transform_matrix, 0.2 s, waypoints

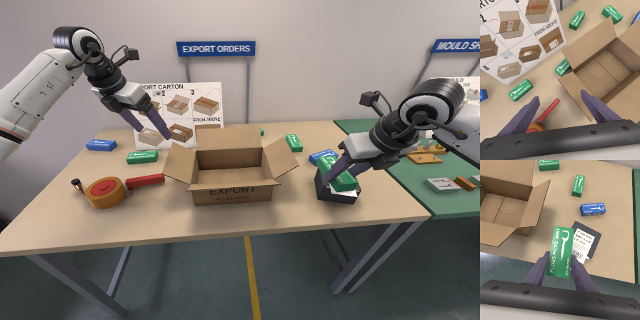R 554 -239 1025, 39 9 -92, 22 -97 0, 51. L 654 312 1084, 37 -13 -92, -34 -94 0, 104. Base. Head 4 38. Camera 155 6 1372, 79 5 -61, 7 -100 0
right matrix: 0.894 0.223 0.388 0.554 0.204 -0.975 0.089 -0.239 0.398 0.000 -0.917 1.025; gripper: 0.051
left matrix: 0.865 -0.342 0.367 0.654 -0.315 -0.940 -0.134 0.312 0.391 0.000 -0.921 1.084; gripper: 0.104
base: 0.000 0.000 0.000
head: 0.069 0.661

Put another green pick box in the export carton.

right matrix: 0.896 0.223 0.385 0.554 0.204 -0.975 0.090 -0.240 0.395 -0.002 -0.918 1.025; gripper: 0.046
left matrix: 0.866 -0.343 0.364 0.656 -0.316 -0.939 -0.133 0.310 0.388 0.000 -0.922 1.083
base: 0.043 -0.002 -0.049
head: 0.068 0.659
